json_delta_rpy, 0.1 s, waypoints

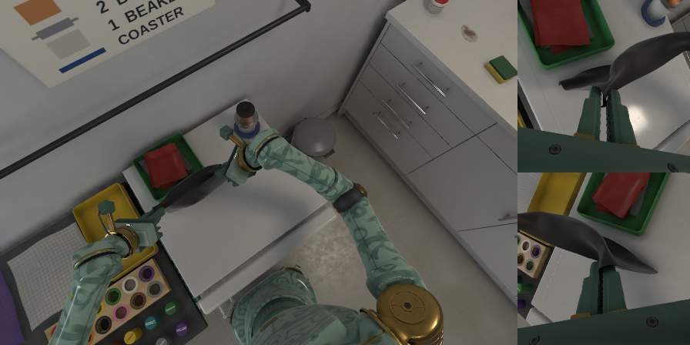R 559 -123 1073, 37 51 -78, 58 -78 -24, 2. L 557 75 1076, 36 -52 -77, -59 -77 25, 8. Base. Camera 307 -72 1795, 25 -18 -95, -58 -82 0

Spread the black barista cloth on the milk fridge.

{"right": {"position": {"x": -13.5, "y": 0.4, "z": -6.0}, "rotation": {"roll": 1.6, "pitch": 3.7, "yaw": -3.4}, "grip": 0.00}, "left": {"position": {"x": -13.4, "y": 0.4, "z": -5.7}, "rotation": {"roll": -1.8, "pitch": 3.7, "yaw": 3.5}, "grip": 0.06}, "base": {"forward": 0.1, "left": 0.2, "turn_left": 0.0}}
